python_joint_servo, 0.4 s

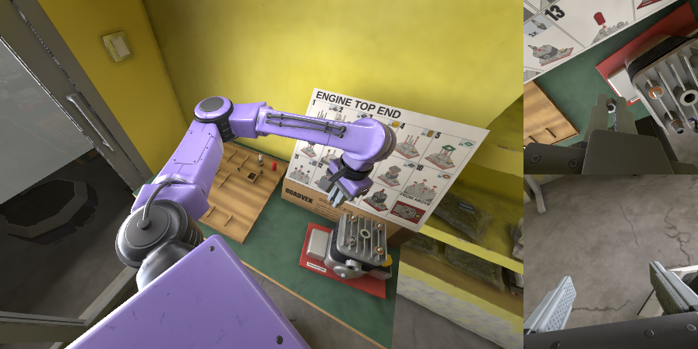R joints 16 27 53 51 -59 -52 36, -100 -287 486, -82 0 -57, 0 100 0, 94. L joints 95 45 93 112 -45 -117 88, 449 133 1036, 0 1 -100, -33 -94 0, 12. Torso joints 777. Base. Head 48 50. Camera 102 57 1489, 43 47 -77, 74 -68 0
right.servo_j([0.286, 0.464, 0.918, 0.893, -1.025, -0.904, 0.636])
right.gripper.move(0.094)
left.servo_j([1.651, 0.779, 1.632, 1.957, -0.788, -2.045, 1.536])
left.gripper.move(0.012)
torso.move(0.777)
base.move(0.000, 0.000, 0.000)
head.move(0.829, 0.872)

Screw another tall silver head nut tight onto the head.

right.servo_j([0.284, 0.462, 0.918, 0.891, -1.024, -0.904, 0.636])
left.servo_j([1.889, 0.416, 1.458, 1.654, -0.668, -1.907, 2.452])
left.gripper.move(0.000)
